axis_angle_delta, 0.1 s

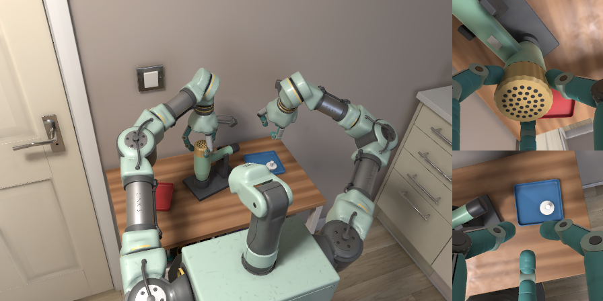R 509 -286 1067, 47 -6 -88, -61 -74 -27, 30, tips 0 -23 146, 20 11 147, -20 11 147. L 546 -64 1001, 0 0 -100, -100 -6 0, 47, tips 0 28 146, 30 -17 146, -29 -16 146. Base. Camera -346 254 1821, 69 -31 -66, -36 -93 6

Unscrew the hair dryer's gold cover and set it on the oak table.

right position: 0.0 0.0 0.0; gripper: 3.0; thumb: 0.0 0.0 0.0; index: 0.1 0.1 -0.1; middle: -0.1 0.1 -0.1
left position: -0.1 -0.1 0.1; rotation: 0.01 0.00 1.00 12.0; gripper: 3.3; thumb: 0.0 -2.0 -0.8; index: -2.7 1.5 -1.2; middle: 2.6 1.4 -1.2
